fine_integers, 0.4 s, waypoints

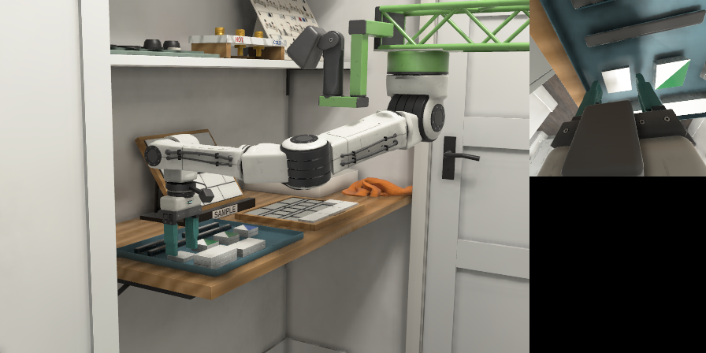R 737 367 33, 0 0 -100, 7 -100 0, 63. Base. Camera -282 1457 438, 58 -80 -16, -81 -58 1
73694,36746,3312,-31382,-1105,75,6257,0,0,0

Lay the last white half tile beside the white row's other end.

73741,36800,2203,-31369,-1107,79,6257,-2,-7,1
